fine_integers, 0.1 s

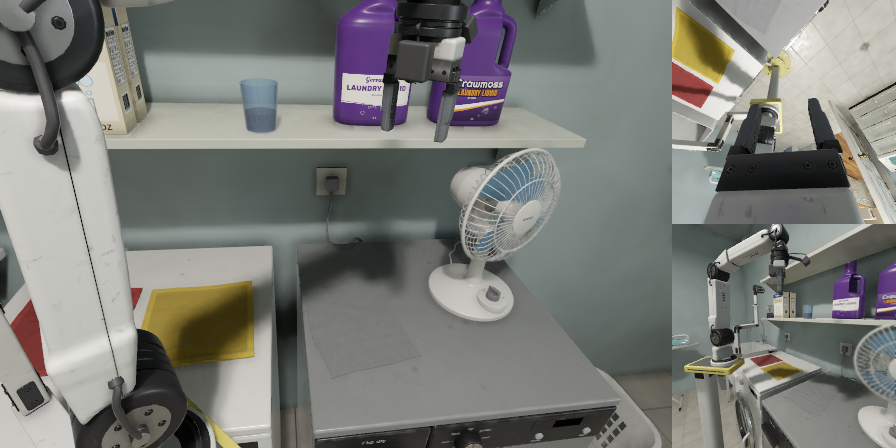R 445 -96 517, 0 0 -100, 12 -99 0, 54. Camera 40 -282 643, 70 50 -52, 60 -80 5
44520,-9600,51671,31347,1827,-2,5369

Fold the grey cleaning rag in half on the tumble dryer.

46812,-8559,46771,31277,3612,-35,4869
